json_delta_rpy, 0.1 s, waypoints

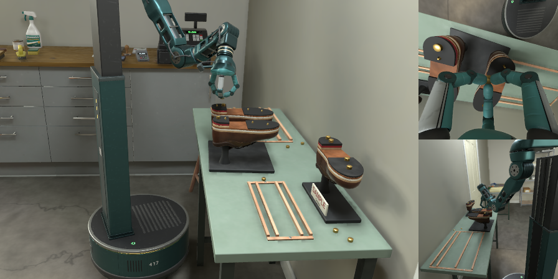R 230 -456 232, 0 1 -100, 58 82 0, 9, tips 0 -12 137, 11 7 137, -12 7 137. Base. Camera -408 -1746 657, 38 84 -39, 91 -40 3

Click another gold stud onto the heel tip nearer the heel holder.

{"arm": {"position": {"x": -23.5, "y": -70.4, "z": -8.6}, "rotation": {"roll": -0.5, "pitch": 0.1, "yaw": -8.4}, "grip": 0.08, "thumb": {"thumb_x": 0.0, "thumb_y": 21.0, "thumb_z": -19.0}, "index": {"index_x": -26.0, "index_y": -15.0, "index_z": -28.0}, "middle": {"middle_x": 26.0, "middle_y": -16.0, "middle_z": -28.0}}}
